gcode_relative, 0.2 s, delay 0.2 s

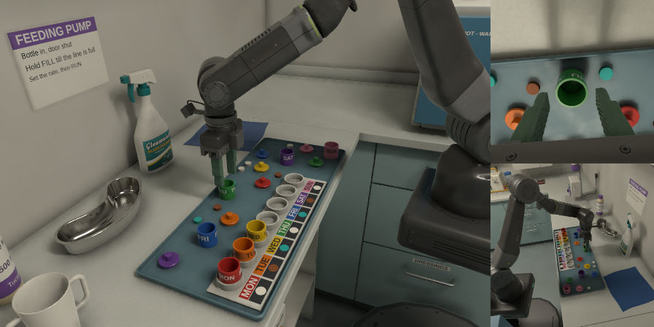R 529 278 944, 0 0 -100, 15 -99 0, 49. Camera 72 831 1371, 51 -71 -49, -83 -56 -5

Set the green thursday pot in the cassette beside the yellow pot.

G91 G1 X0.3 Y0.2 Z-15.2
